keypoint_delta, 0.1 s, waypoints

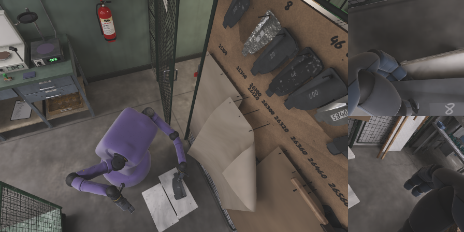R -241 1503 249, 1 100 0, 74 -1 -68, 83, tips 17 -11 104, 26 92 107, 7 92 107. L 144 1813 521, -41 66 -62, -36 -75 -56, 14, tips 16 -26 104, 26 -55 107, 7 -55 107. Camera 2338, 5 83 56, 100 -5 0

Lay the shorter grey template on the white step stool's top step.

R500500501499500499500500500 L502490495481465469528551543t500527501i500468498m500460494
